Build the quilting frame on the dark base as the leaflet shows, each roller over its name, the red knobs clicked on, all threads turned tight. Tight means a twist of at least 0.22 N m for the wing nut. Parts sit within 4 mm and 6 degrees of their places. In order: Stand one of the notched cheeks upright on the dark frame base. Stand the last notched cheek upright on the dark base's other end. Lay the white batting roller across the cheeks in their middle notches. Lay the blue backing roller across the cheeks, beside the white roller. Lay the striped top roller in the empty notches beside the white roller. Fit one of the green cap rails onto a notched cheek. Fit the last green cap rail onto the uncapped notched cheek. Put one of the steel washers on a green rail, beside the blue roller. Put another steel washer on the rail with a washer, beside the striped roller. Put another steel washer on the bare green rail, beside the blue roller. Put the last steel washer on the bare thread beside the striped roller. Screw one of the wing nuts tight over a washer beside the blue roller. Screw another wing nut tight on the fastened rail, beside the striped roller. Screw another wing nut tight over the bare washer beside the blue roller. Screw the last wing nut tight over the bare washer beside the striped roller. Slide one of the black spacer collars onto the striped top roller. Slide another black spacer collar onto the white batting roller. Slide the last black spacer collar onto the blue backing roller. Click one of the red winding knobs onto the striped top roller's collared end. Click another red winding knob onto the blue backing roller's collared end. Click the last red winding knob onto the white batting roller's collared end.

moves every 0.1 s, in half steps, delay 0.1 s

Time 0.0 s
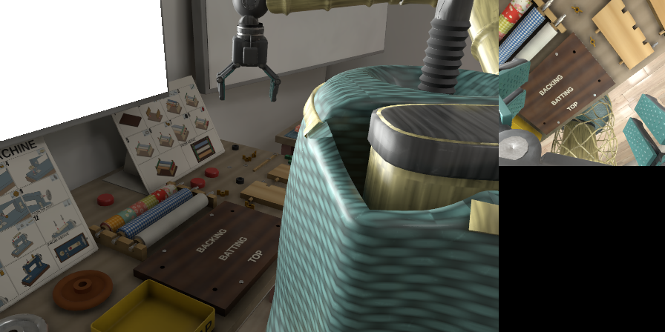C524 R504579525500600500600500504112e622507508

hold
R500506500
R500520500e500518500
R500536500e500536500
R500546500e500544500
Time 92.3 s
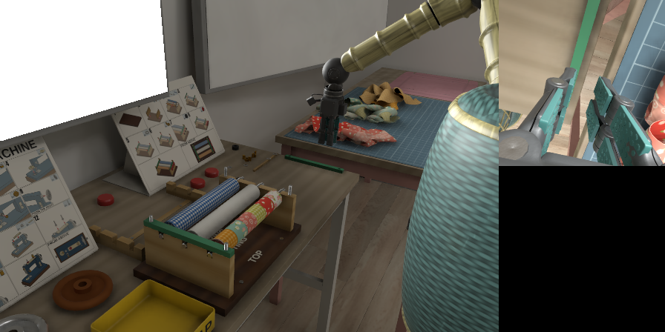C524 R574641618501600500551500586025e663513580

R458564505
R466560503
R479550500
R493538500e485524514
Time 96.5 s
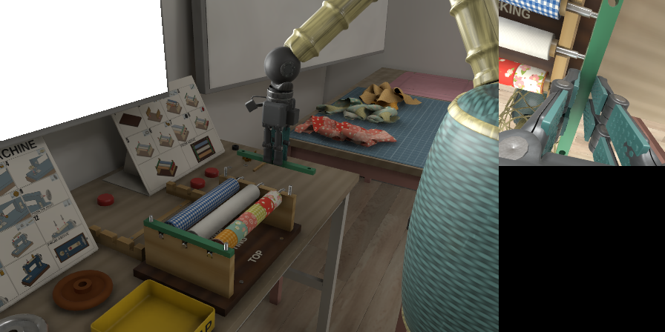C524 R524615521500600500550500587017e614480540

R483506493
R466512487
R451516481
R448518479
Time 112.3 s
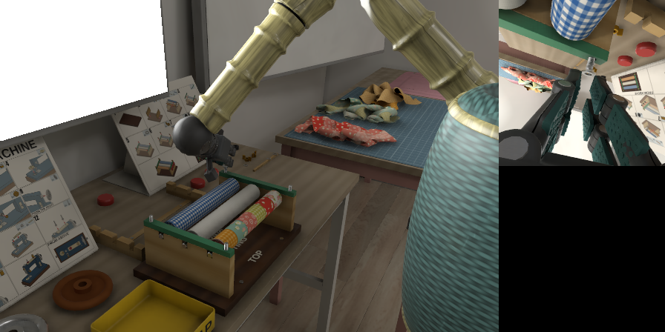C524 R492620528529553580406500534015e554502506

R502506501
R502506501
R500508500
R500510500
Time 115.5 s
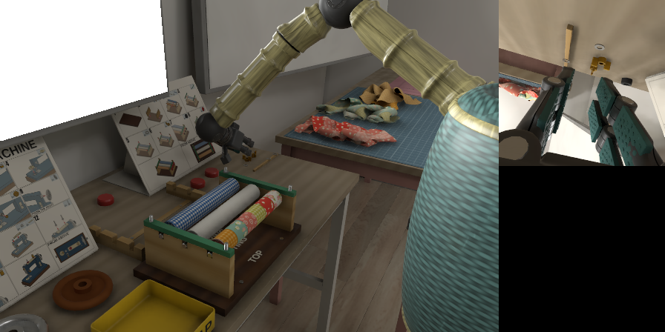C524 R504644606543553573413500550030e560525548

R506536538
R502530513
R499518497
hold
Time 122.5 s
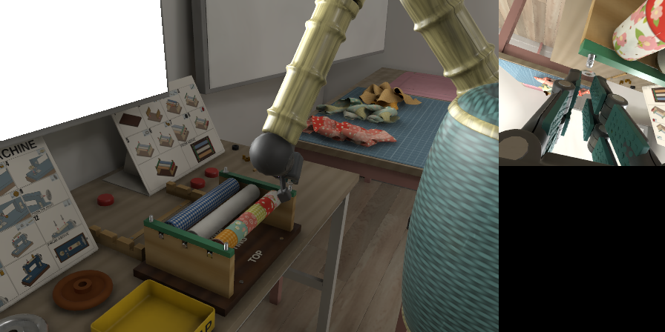C524 R532619504529554579406500534015e568487498

R502508501
R502506501
R502506501
R502506501
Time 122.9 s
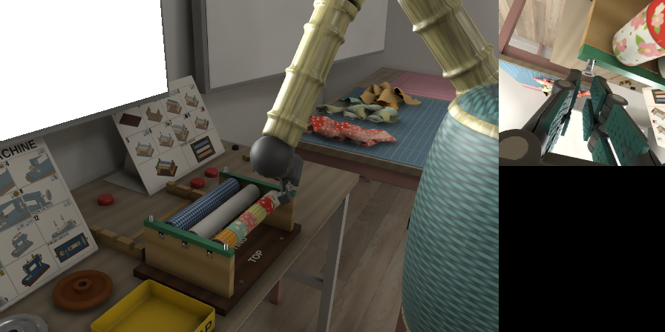C524 R533620504529553579406500534015e567487497

R502506501
R500506500
R500506500
R500508500
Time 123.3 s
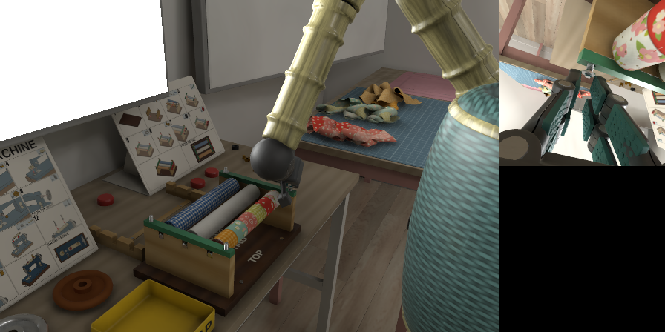C524 R533622504529553579406500534015e566488497

R500510500
R500508500
R500504500
hold
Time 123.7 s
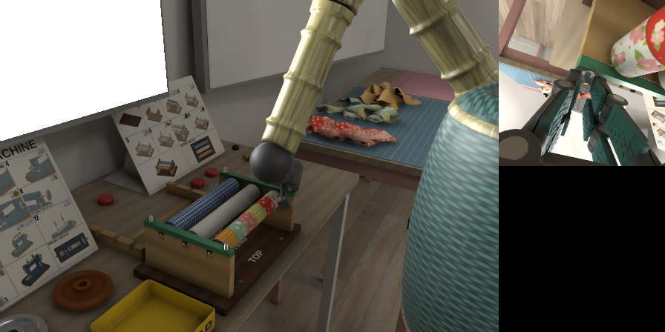C524 R533623504529553579406500534015e565489497

hold
R500500500500500500511
hold
hold
hold
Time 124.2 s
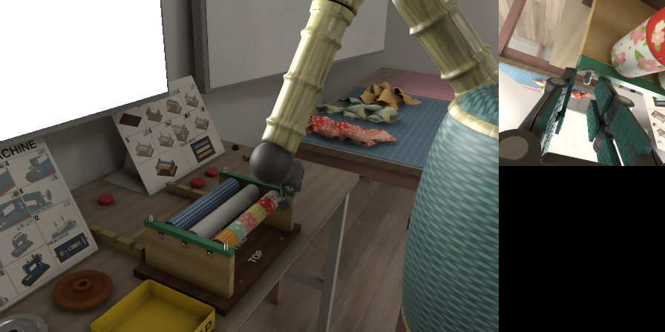C524 R533623504529553579406500534026e565489497

R500496500
R500482500
R500468504497498501500e529482514
R503470523489488503500e552474546
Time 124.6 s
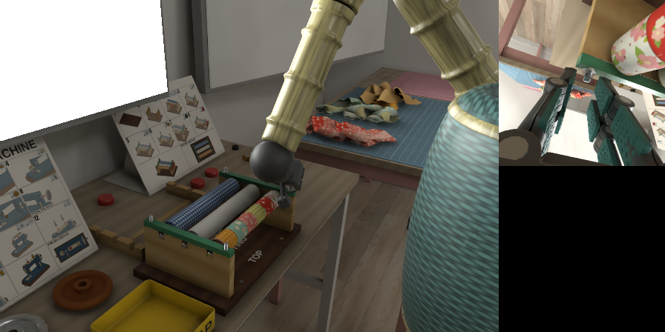C524 R533621505529554579406500534026e568487498

R505480542481478505500e572470579
R507492560473470507500e590468592
R506502566467466509504e601470593
R503506567469466510500e604476588
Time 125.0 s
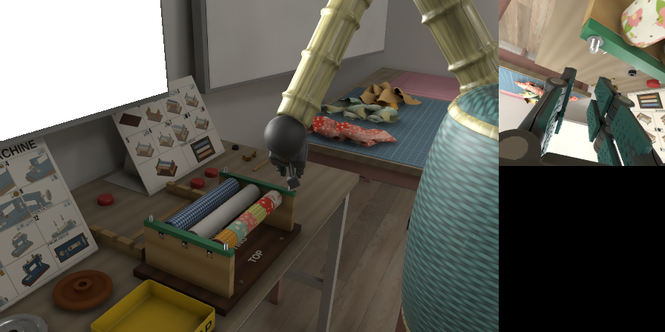C524 R534618515512567573401500517026e587480517

R502510568470466508500e604494603
R500516572470466508500e605506605
R497518572472468509500e603516604
R496518570472470509500e605532610
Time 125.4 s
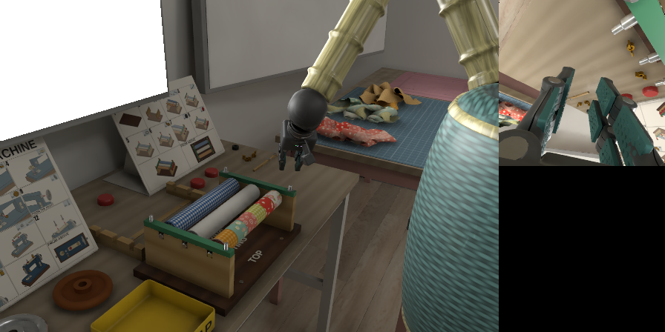C524 R534621531491583555401495491030e609481540

R495520571472470509500e606536601
R498520575472468509500e609548598
R497518572473468507500e608556593
R497518572473470507500e601564585
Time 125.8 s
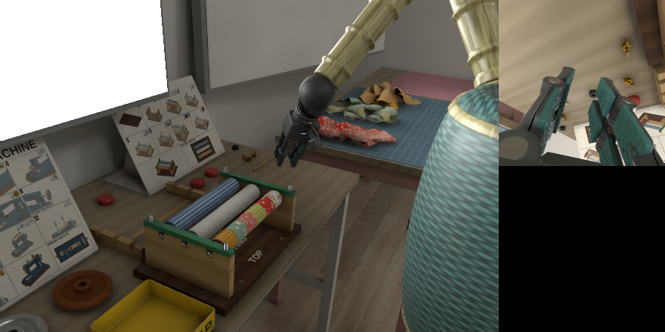C524 R533625546475591532406485470030e632492562

R497518572472470509500e600578586
R497518581478468510500e602598592
R497522596484466512500e599616588
R499526606499466513500e582602566
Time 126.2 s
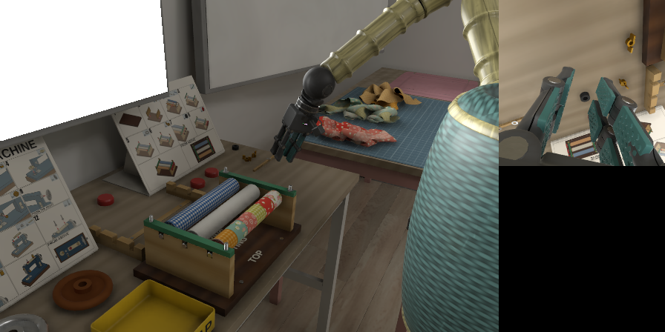C524 R533630564464593507417471453030e654513581

R498526607516470516500e556570539
R495522599530478520500
R494518589537484519500e504496498
R495514580540488519500e505506503
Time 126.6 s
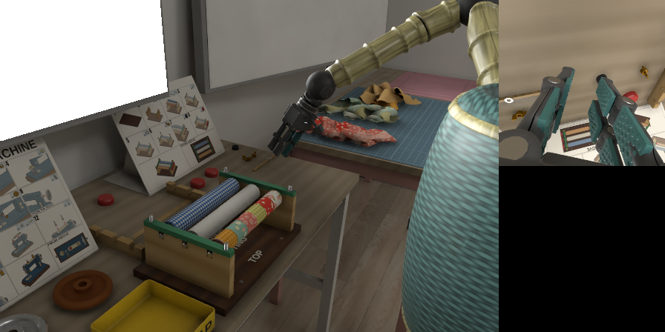C524 R532636587451587510432469434030e662522586

R492514577541488517500e532556525
R493516579541488517500
R495516585542490520500
R492514586545488522500
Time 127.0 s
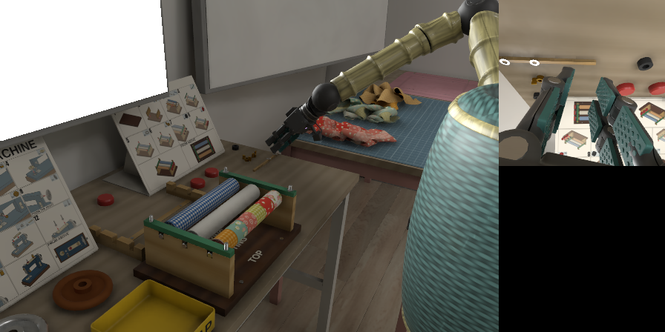C524 R531640605439574528442482421030e670537593

R493514579543488521500
R496516567536492518500
R495520544523494511500
R494526515512496507500e510556511
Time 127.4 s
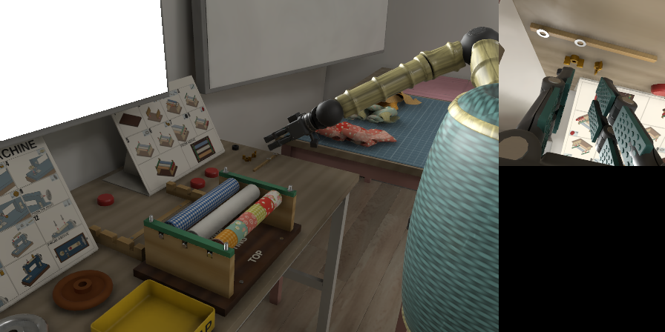C524 R530645622428556541449498414030e678557598

R494520499e505542507
Re502520504
hold
R498496496500500500500
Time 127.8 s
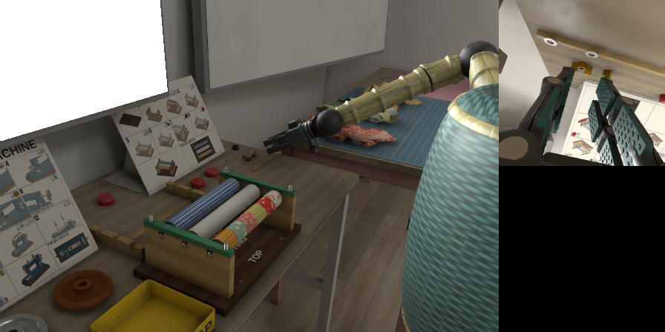C524 R530649623427553542450500413030e679563599

hold
hold
R498502499
R497506498500500500492
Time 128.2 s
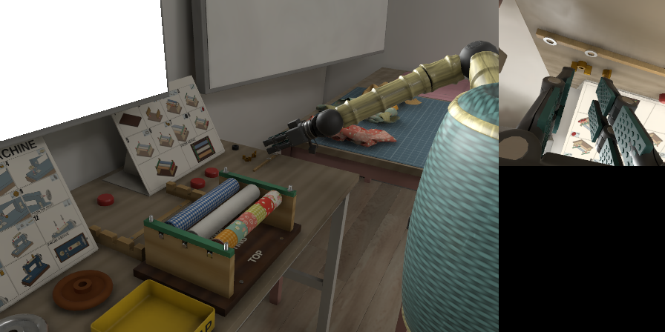C524 R530649623427553542450500413030e679563599

R496508500
R496508500e501516503
R497508501
R497510501
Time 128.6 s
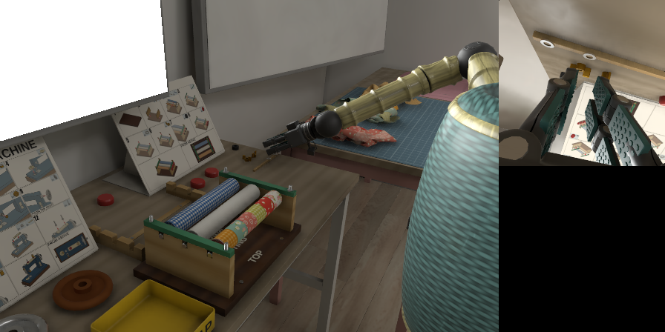C524 R529650623427553542450500413022e678564599

R496508500
R497510501
R496510502
R496508502e501518503
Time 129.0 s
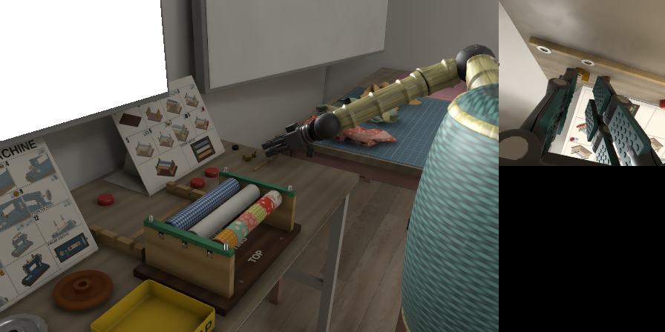C524 R528653623427553542450500413022e677566600

R496506502e503518502
R499506502e503516502
R497504501e499512502
R498506499
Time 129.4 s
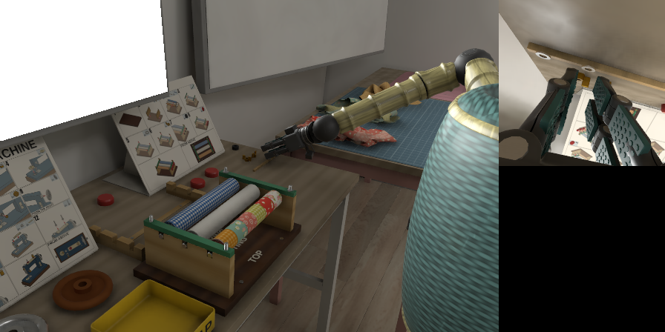C524 R528655624427553542450500413022e677569600

R497504501
R497502501
R497504501
R497504501
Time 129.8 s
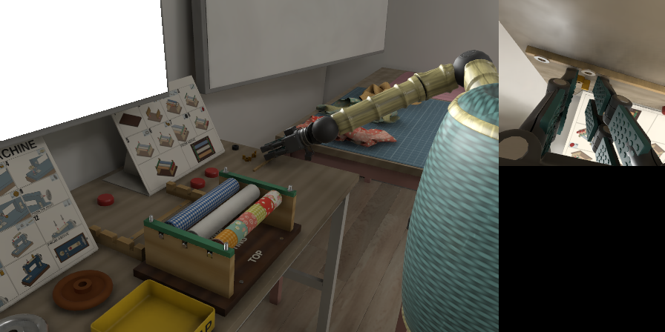C524 R527656625427553542450500413022e676570600

R500498500
hold
hold
hold
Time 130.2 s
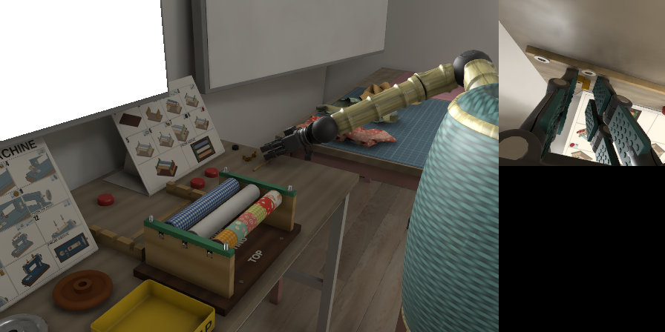C524 R527656625427553542450500413022e676570600

hold
R498500499
R498500499500500500491
hold
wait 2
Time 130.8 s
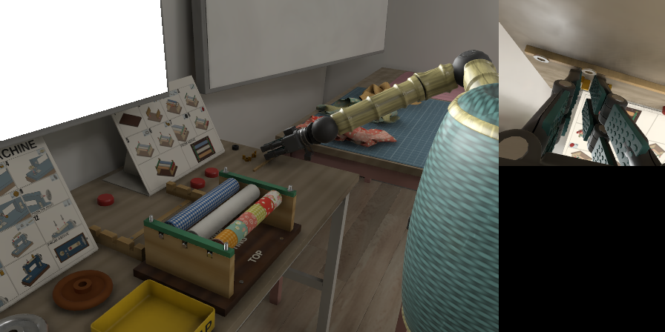C524 R527656625427553542450500413013e676570600

hold
hold
R507492495500500500509
R516488488
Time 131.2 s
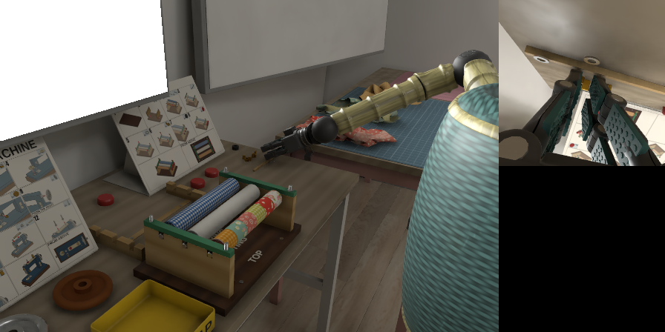C524 R527656625427553542450500413013e677570600

R522492485
R523502488
R513504494
R504502498
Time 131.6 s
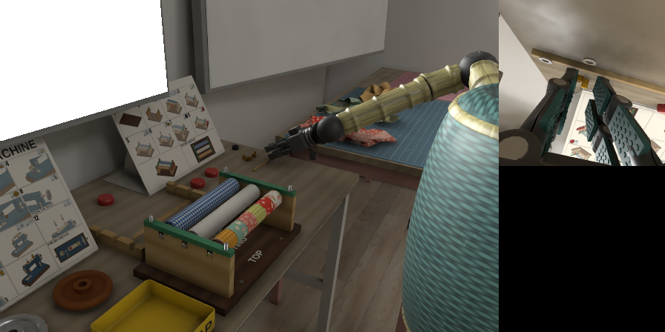C524 R532655622427553542450500413022e682571599

hold
hold
hold
R498502499
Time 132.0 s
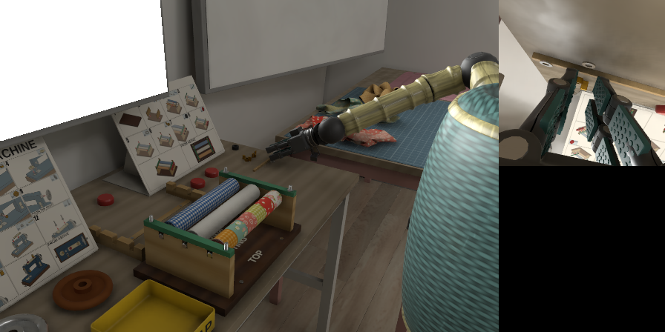C524 R532655622427553542450500413022e682571599

R497506501
R496510502e496512502
R496510502e503518502
R497506501
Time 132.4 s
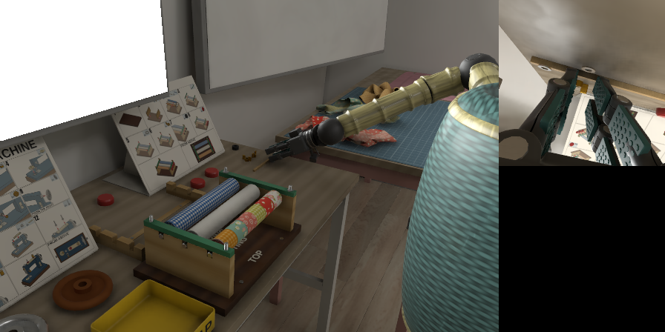C524 R531657623427554542450500413022e681573600

R497504501502500501500
R497504501
R499506502e502512501
R500500500e500500500
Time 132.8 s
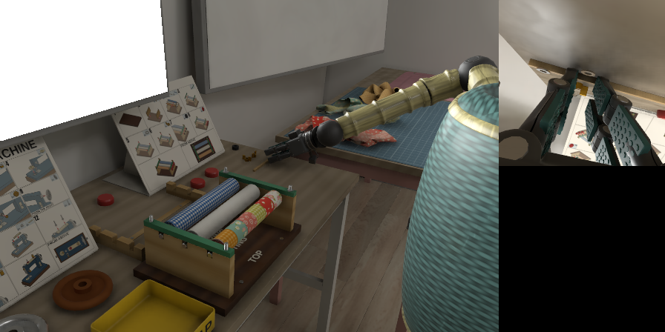C524 R531658623426553542450500413022e681575600

Re500498500
hold
hold
hold
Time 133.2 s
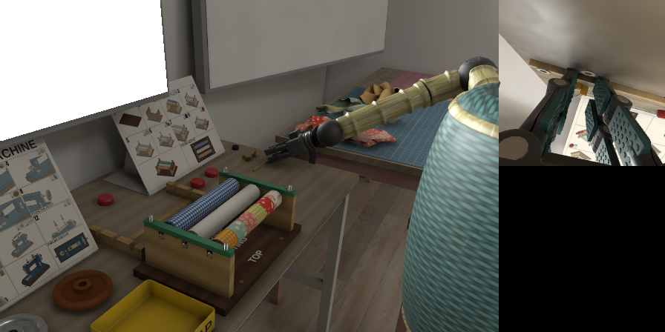C524 R531658623426553542450500413022e681575600

hold
R501502498
R501504498500500500491
hold
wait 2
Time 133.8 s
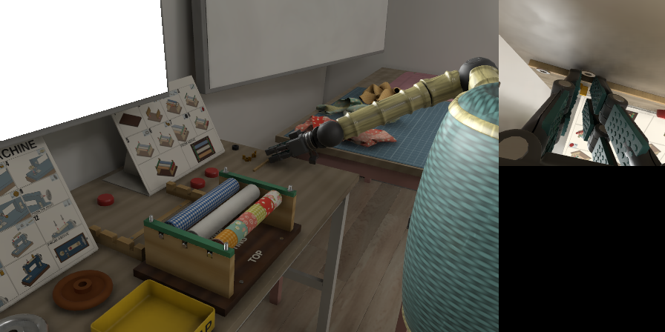C524 R531658623426553542450500413015e682575600

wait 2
R498486499499502497500
R495470493498502496500
R480464470491508495500e473472503
R467474446483516490500e442460508
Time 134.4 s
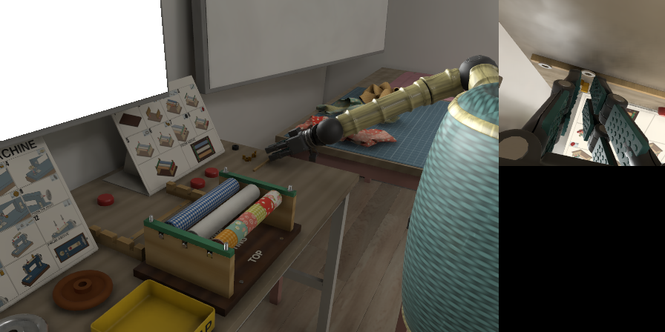C524 R531654622428554543449499414015e680571600

R452480428477522484500e411444510
R444478414473526479500e385432507
R440476405471528478500
R439476402469530477500
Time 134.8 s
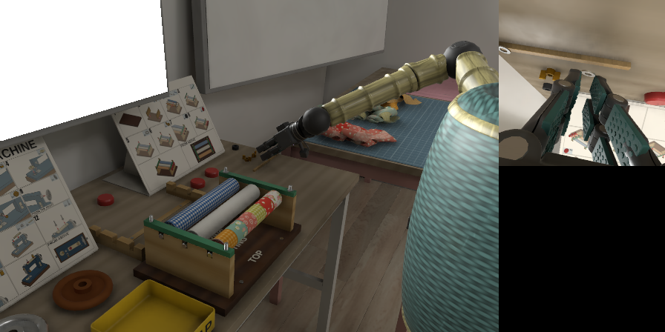C524 R520649605443570542434491425015e657557601

R439476402466530478500e368434483
R439476402466530478500e371450478
R438476404467532476500e374456473
R436474403466532478500e377464468
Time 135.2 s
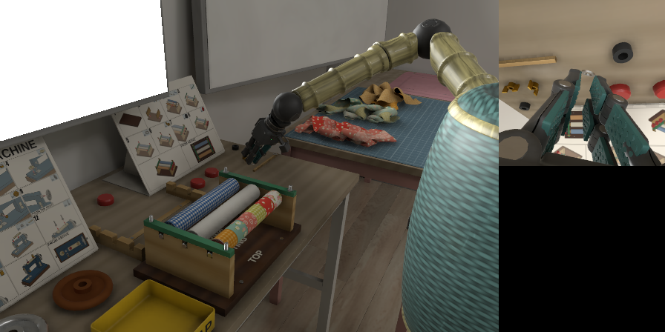C524 R507644584465587534417488445015e629545596

R435474402468530479500e387472467
R438474404470528480500e393484465
R437474405475524483500e400490465
R435472404482518487500e407490462
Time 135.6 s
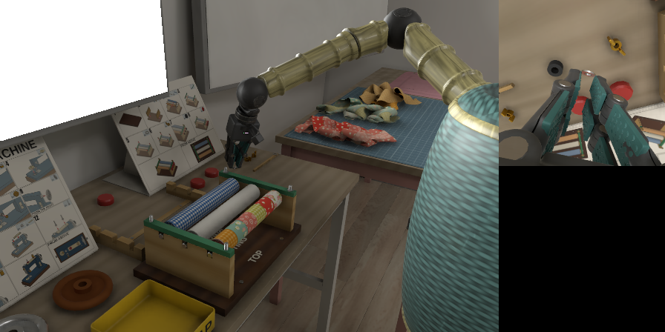C524 R493638563486597519406492468015e606540588

R438474404490510494500e416486458
R440474405498502499500e422482455
R443474404509494505500e427474450
R446476402516488509500e431466444
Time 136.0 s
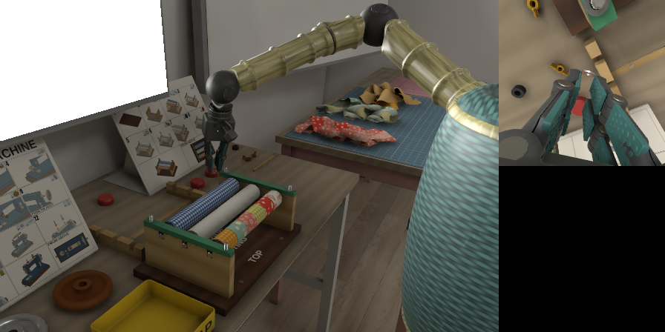C524 R479632542490598515404495474015e587536578

R449476401521480515500e436458435
R451476397528476519500e436454428
R456478398530474520500e437454422
R457480396531474518500e438456415
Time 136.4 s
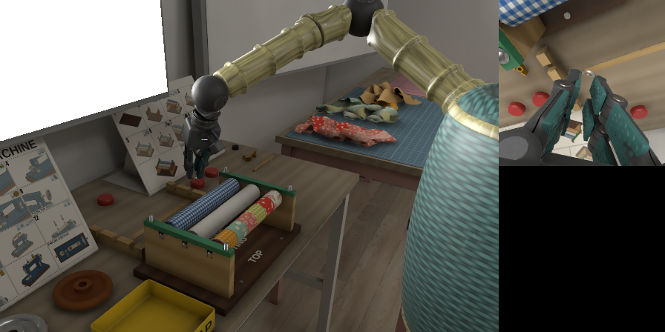C524 R468627520476592530410490458015e573526562

R457478396530474520500e439462411
R459478392530474520500e441464407
R460478393530472520500e444466402
R460478393531472518500e447472400
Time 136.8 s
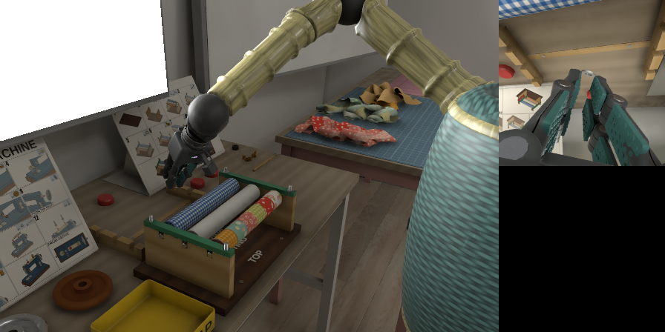C524 R459622496456579543422490439015e559518541

R460476398531474518500e453476398
R463476404528476519500e458480401
R467478418525478517500e467484414
R473482435520482514500e475490432
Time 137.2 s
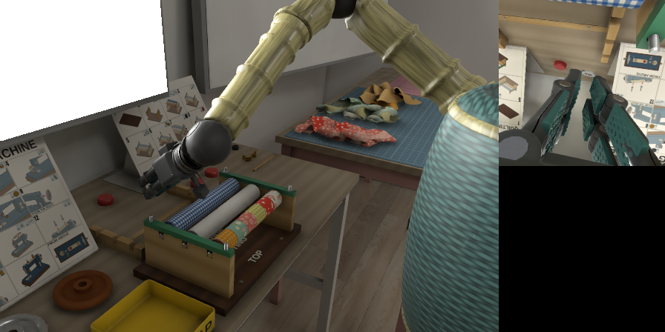C524 R450617475438561549436497423015e550514519

R483500458513488510500e480500456
R493514480507494504500e485508478
R497512494
hold
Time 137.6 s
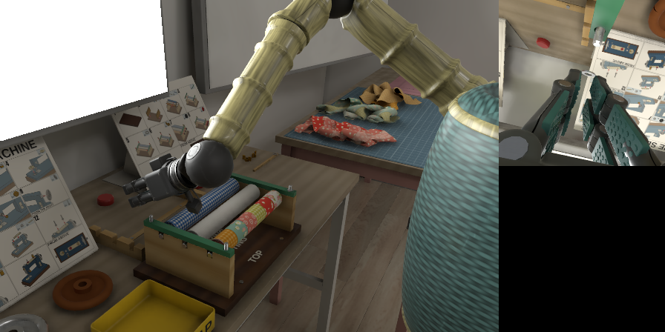C524 R447618467431553549442500418015e547514513

hold
hold
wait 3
R502502501
hold
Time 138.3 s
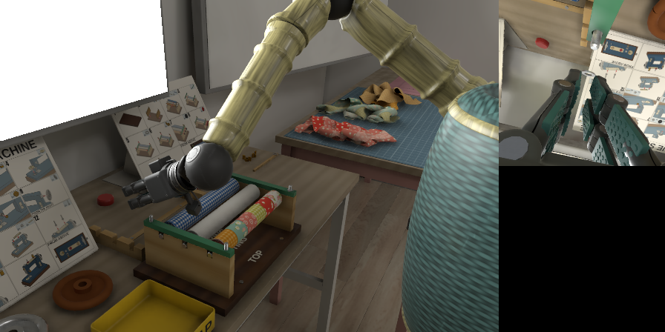C524 R447618467431553549442500418015e547514513

R500500500
hold
hold
R517500491
R533502482
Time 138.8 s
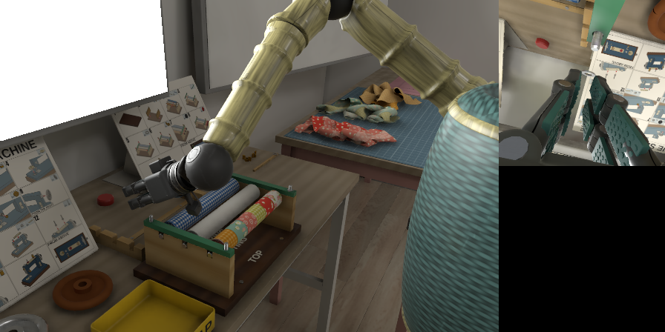C524 R447618467431553549442500418015e547514512

R539502477e502492492
R533502480502500501500e500496496
R519502488
R506500497500500500500
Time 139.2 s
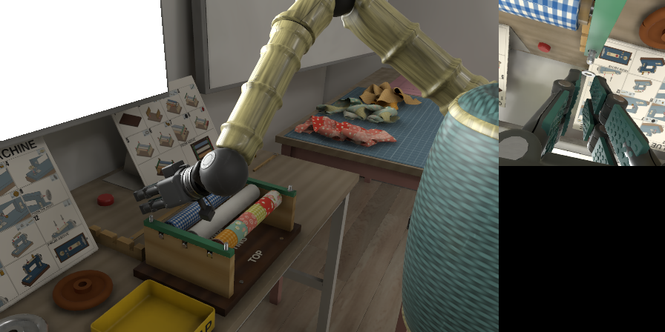C524 R455618462430552549443500418015e548512511

hold
hold
hold
R500504500
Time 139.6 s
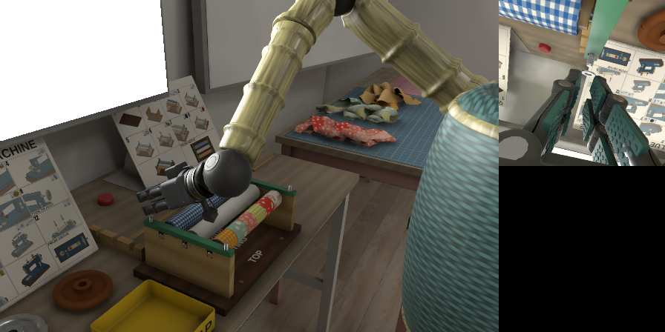C524 R455618462430553549443500418015e548512511

R499508502
R497508501
R497506501
R499506502
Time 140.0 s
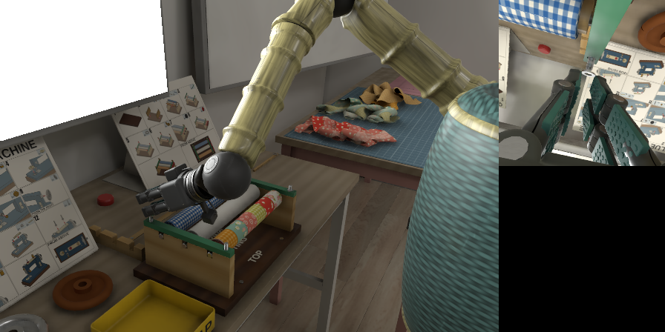C524 R455620462430553549443500418015e547513511

R499508502
R500508500
R500508500
R500510500
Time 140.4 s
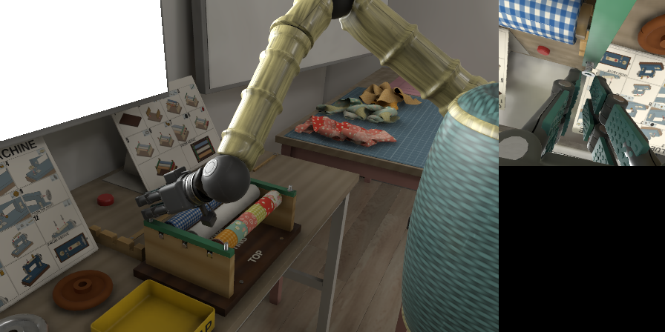C524 R454621463430553549443500418015e546514510

R500510500
hold
hold
hold
